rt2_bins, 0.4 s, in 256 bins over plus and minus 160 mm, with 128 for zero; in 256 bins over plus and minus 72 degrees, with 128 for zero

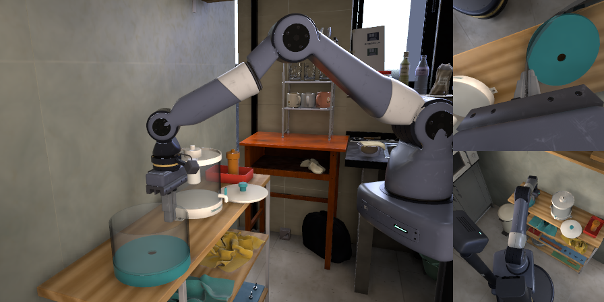R 645 -135 83, 0 0 -100, 59 81 0, 3. Camera 700 650 424, -24 -94 -23, -97 25 -2

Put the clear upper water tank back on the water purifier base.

0 128 128 140 128 128 128 255
